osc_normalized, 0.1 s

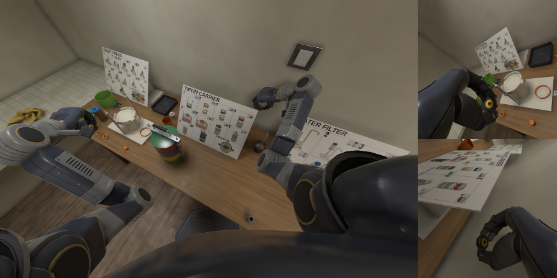R 558 -384 230, 30 -18 -94, 60 80 4, 20, tips 15 28 124, 24 65 126, 7 63 125, -10 43 56, -22 42 51. L 502 349 332, 32 11 -94, -95 2 -32, 20, tips 14 -28 124, 24 -63 125, 6 -64 125, -10 -43 56, -22 -41 51. Base. Camera 102 -15 744, 52 -11 -84, -21 -98 0

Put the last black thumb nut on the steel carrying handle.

[-0.006, 0.013, 0.087, 0.000, 0.001, -0.013, 0.89, 0.000, 0.000, 0.000, 0.000, 0.000, 0.000, 0.000, 0.000, 0.000, 0.000, 0.000, 0.000, 0.000, 0.000, 0.000, 0.000, 0.000, 0.000, 0.000, 0.000, 0.000, 0.88, 0.000, 0.000, 0.000, 0.000, 0.000, 0.000, 0.000, 0.000, 0.000, 0.000, 0.000, 0.000, 0.000, 0.000, 0.000, 0.000, 0.000, 0.000]
